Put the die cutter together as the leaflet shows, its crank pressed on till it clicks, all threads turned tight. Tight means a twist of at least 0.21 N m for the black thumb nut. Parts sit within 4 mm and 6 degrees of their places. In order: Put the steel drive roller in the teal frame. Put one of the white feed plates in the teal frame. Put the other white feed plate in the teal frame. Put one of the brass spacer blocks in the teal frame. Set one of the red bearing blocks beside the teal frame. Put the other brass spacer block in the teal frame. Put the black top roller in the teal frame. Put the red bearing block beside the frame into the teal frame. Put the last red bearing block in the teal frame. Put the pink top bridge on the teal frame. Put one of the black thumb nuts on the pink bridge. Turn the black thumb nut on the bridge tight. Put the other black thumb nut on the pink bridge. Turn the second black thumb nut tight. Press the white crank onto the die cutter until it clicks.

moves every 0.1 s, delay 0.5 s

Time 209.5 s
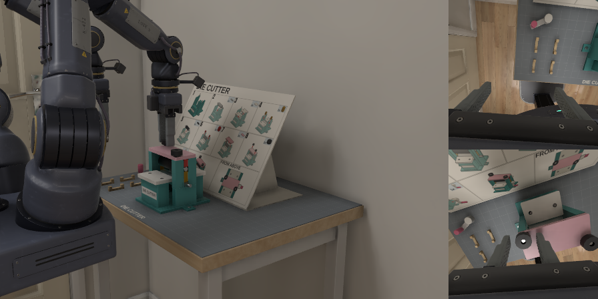C514 R462575566500600499552499415044e422476512 L411569593500600499561499421110e347470569

R500499499500438501500
R500499498500437501500e520500493
R500499499500437500500
R500499499500437500500
R500500499500438500500
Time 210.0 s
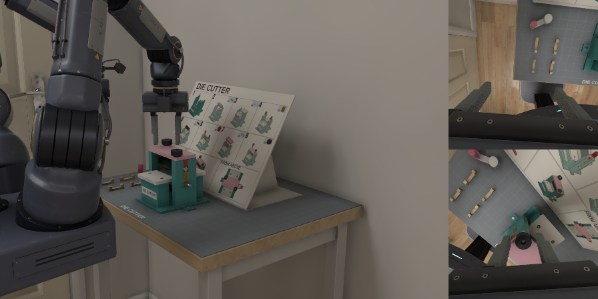C514 R462575566501600498599500512044e434474507 L411569593500600499561499421110e347470569

R500500499500438500500
R499500499500438500500e516502495
R499499499499437500475
R499499499499437501500
R500499499500441501500
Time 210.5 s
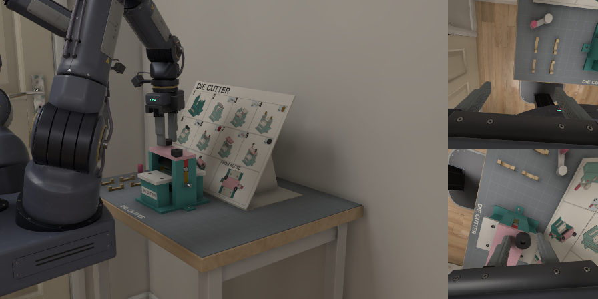C514 R462575566501600499534500594044e445473503 L411569593500600499561499421110e347470569

R500499499500462500500
R500499499500485500500
R499500499
hold
hold
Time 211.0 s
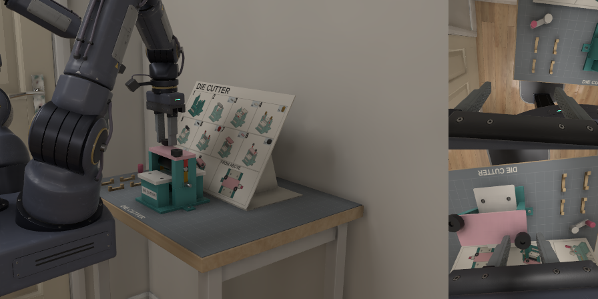C514 R462575566501600500430501571044e455475500 L411569593500600499561499421110e347470569

R499500499500500500492
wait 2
R499500499500524500500e490498502
R500500499501548500500
R499500499501559500500
R499500499501560499500
R499500499500560499500e481496507
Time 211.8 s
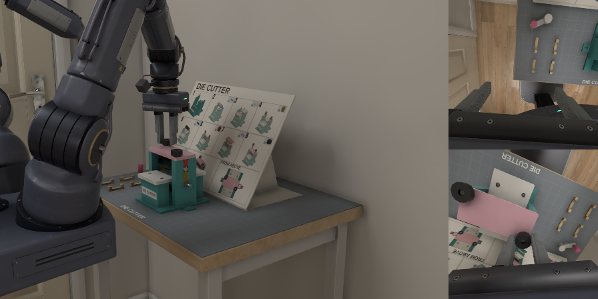C514 R462575566501600500410501544026e458476499 L411569593500600499561499421110e347470569

R499500499500561500500
R499500499501560500500
R499500499501560499500e480499507
R499500499500560499500
R499500499500559499500
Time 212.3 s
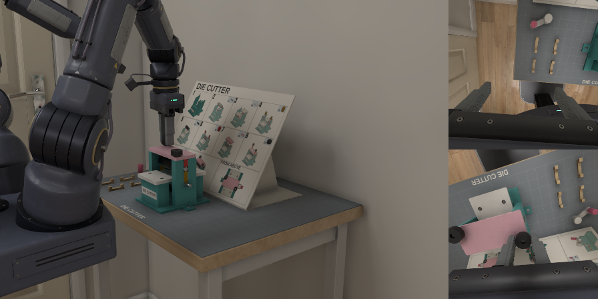C514 R463575566501600500464501593026e451474501 L411569593500600499561499421110e347470569

R499500499501560499500e479501508
R499499499501561499500
R499499499501561499500
R499499499500560499500e476504510
R500499499500560499500
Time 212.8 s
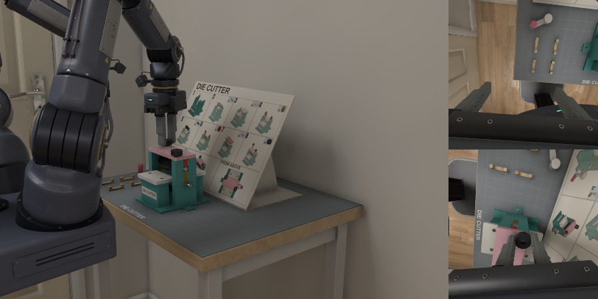C514 R463575566501600499565500576026e442473504 L411569593500600499561499421110e347470569

R500499499500560499500
R500499499500560499500e474507512
R500499499500559499500
R500499499500559499500
R500499499500560499500
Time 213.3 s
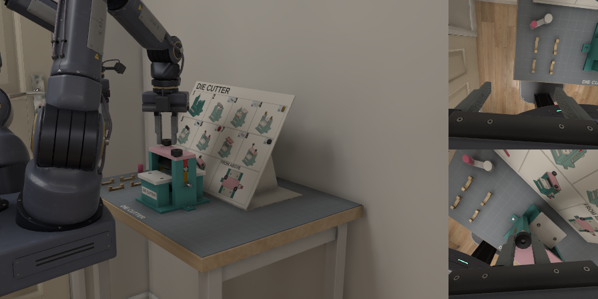C514 R462575566500600499598500479026e431474508 L411569593500600499561499421110e347470569

R500499499500561499500e472514514
R500499499500560499500
R500499499500560499500
R500499499500557499500
R500499499500491500500e504498498
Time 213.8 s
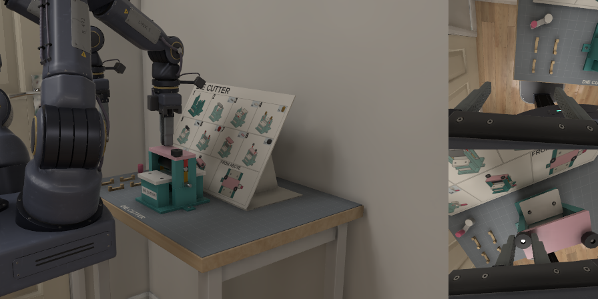C514 R462575566499600499528500404026e419478514 L411569593500600499561499421110e347470569

hold
hold
hold
hold
R501500498500508500500
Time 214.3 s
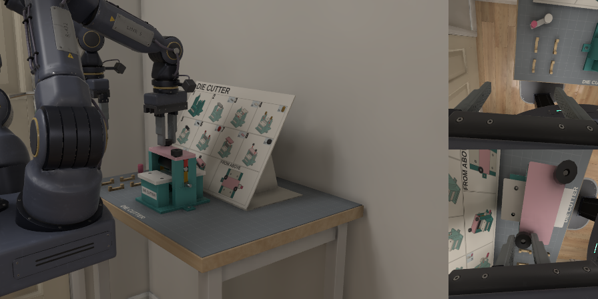C514 R462575566500600500430500428027e407485521 L411569593500600499561499421110e347470569

R501500498500516500500
R501500498500521500500
R500500498500521500500
R500500499500514500500
hold
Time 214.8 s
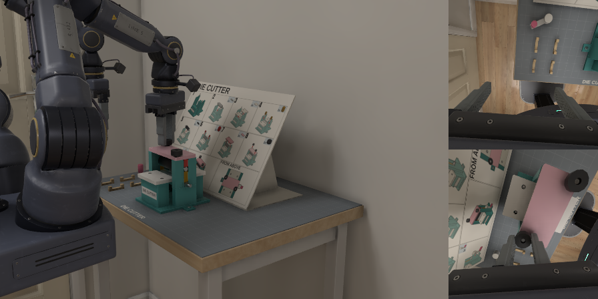C514 R462575566499600500452500412026e410483519 L410569593500600499561499421110e347470569

hold
R500500499500501500513
hold
hold
hold
